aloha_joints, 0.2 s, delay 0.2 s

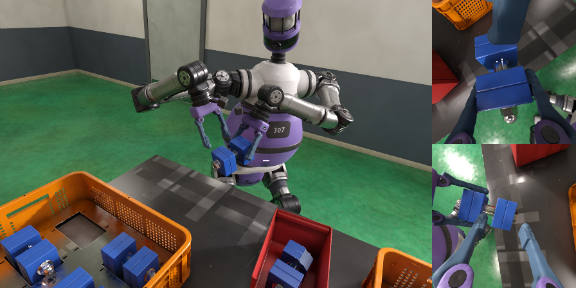R joints 56 76 -29 114 -76 96 18, 420 -361 246, 22 35 -91, 36 -90 -26, 62. L joints 78 -20 -68 75 -120 83 21, 408 -271 188, 19 -47 -86, -93 -38 0, 76. Torso joints 78. Camera 1124 -555 622, -85 23 -48, 23 97 6
[1.354, -0.353, -1.192, 1.317, -2.097, 1.442, 0.362, 0.76, 0.981, 1.329, -0.501, 1.992, -1.329, 1.673, 0.320, 0.62, 0.078]

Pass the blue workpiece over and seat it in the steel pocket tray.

[1.354, -0.351, -1.190, 1.324, -2.099, 1.441, 0.365, 0.66, 0.924, 1.308, -0.538, 2.021, -1.393, 1.606, 0.330, 0.62, 0.078]
